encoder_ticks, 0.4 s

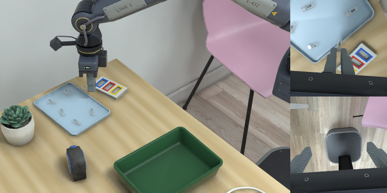R joints -27 38 16 81 -25 77 50, 444 33 273, 0 0 -100, 0 -100 0, 110. L joints 33 52 -11 55 -7 61 5, 506 570 53, 0 0 -100, 67 -75 0, 8. Torso joints 534. Camera -303 1243 917, 51 -56 -65, -73 -68 2
1735,2484,2224,2969,1761,2924,2616,110,2423,2640,1919,2674,1966,2739,2110,8,534

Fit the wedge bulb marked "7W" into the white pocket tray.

1735,2484,2224,2969,1761,2924,2617,110,2366,2616,1871,2747,1996,2703,2324,6,534
